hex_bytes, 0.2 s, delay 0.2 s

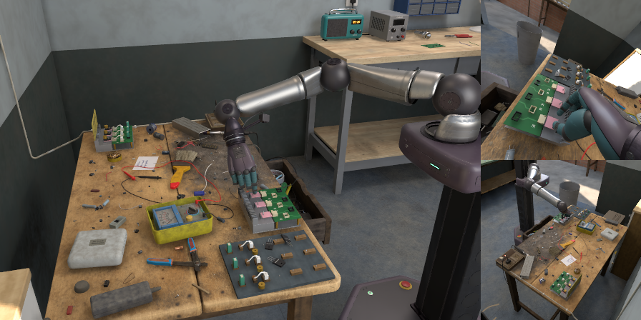R 33 647 1079, 22 98 3, 14 0 -99, 4, tips 15 33 124, 15 61 125, 7 44 74, -10 40 66, -21 39 59. Base. Camera 714, 0 46 89, 100 1 0

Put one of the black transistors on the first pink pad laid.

87895A7A1741811B6CF3B800800800800800800800800800800800800800800800800800800
